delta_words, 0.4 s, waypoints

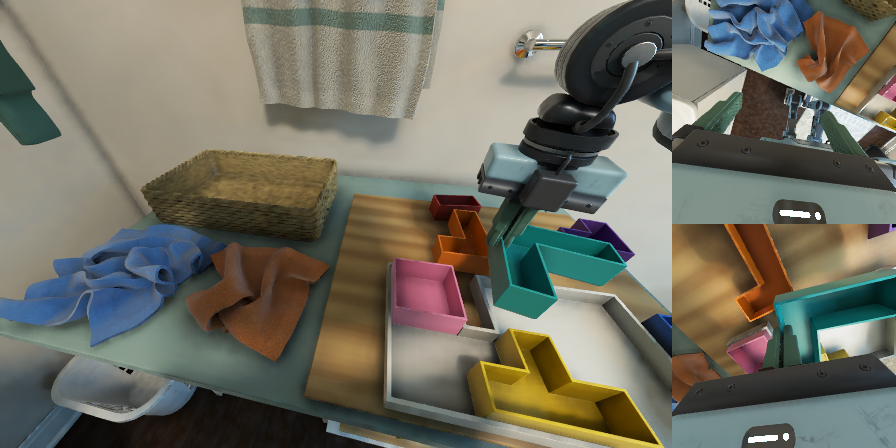R 232 216 234, -1 100 0, 91 1 -41, 2. L -264 42 157, 0 100 0, 100 0 0, 110. Base. Camera 328, 0 63 78, 100 0 0

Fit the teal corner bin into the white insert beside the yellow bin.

R right 43 near 13 cw 25 close 2 L right 0 B500500500
